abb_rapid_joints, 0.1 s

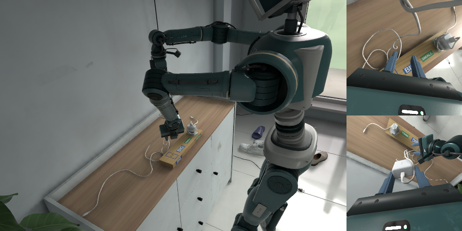R joints 97 -1 -89 54 -85 95 -167, 545 26 363, 0 -1 -100, -67 74 -1, 52. L joints 92 19 -142 93 30 -16 -96, 496 67 93, 37 -39 -84, -69 -72 3, 37. Torso joints 485. Base. Camera -104 895 809, 49 -71 -50, -84 -53 -8
T_ROB_R: MoveAbsJ [96.7,-0.7,-89.5,54.2,-85.1,94.7,-167.4], vmax, fine, tool0;
T_ROB_R: g_MoveTo 52.0;
T_ROB_L: MoveAbsJ [91.9,19.2,-142.4,93.0,30.1,-16.5,-96.0], vmax, fine, tool0;
T_ROB_L: g_MoveTo 36.6;
Set_torso [485.4];
Set_base [0.0,0.0,0.0];

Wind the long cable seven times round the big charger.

T_ROB_R: MoveAbsJ [96.8,-0.7,-89.5,54.1,-85.1,94.8,-167.4], vmax, fine, tool0;
T_ROB_R: g_MoveTo 12.5;
T_ROB_L: MoveAbsJ [91.7,19.2,-142.3,92.6,30.7,-16.2,-96.7], vmax, fine, tool0;
